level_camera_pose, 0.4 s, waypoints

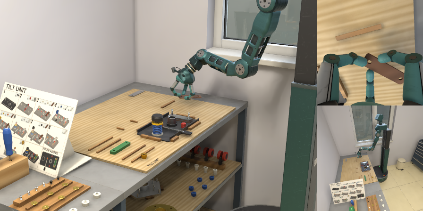R 120 788 2420, -17 98 11, 96 13 25, 31, tips 0 -17 131, 24 14 136, -24 14 136. Base. Camera 1629, 0 33 95, 100 0 0
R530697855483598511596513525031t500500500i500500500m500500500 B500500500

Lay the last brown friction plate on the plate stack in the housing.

R523696853482598510570505571016t500499501i486492491m514492491
